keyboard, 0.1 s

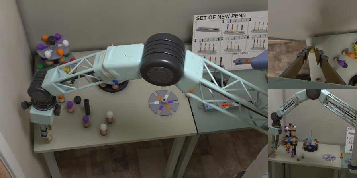R -310 1400 736, -11 99 1, 10 0 100, 28. Camera 2296, 4 82 57, 100 -5 0

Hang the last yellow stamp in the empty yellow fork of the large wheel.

> d12 r17 w5 e2 x3
